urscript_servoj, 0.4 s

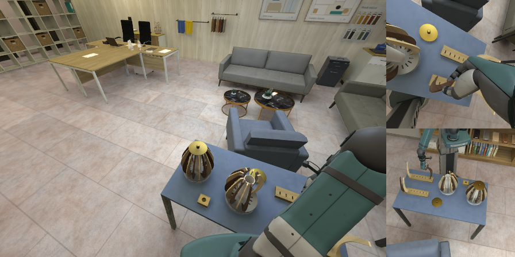R joints 57 35 106 39 -8, 310 -368 1115, -39 46 -80, 52 -61 -60, 5, tips 15 33 124, 15 63 125, 6 45 63. Torso joints 861. Base. Camera 24 168 1820, 75 -4 -66, -6 -100 0
servoj([0.9977, 0.6118, 1.8446, 0.6819, -0.1314])
rq_move(241)
set_thumb([0.015, 0.033, 0.124])
set_index([0.015, 0.063, 0.125])
set_middle([0.006, 0.045, 0.063])
set_torso([0.861])
set_base([0.000, 0.000, 0.0000])

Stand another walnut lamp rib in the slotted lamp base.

servoj([0.8089, 0.5920, 1.8824, 0.6630, -0.7356])
rq_move(255)
set_thumb([0.016, 0.044, 0.121])
set_index([0.017, 0.051, 0.122])
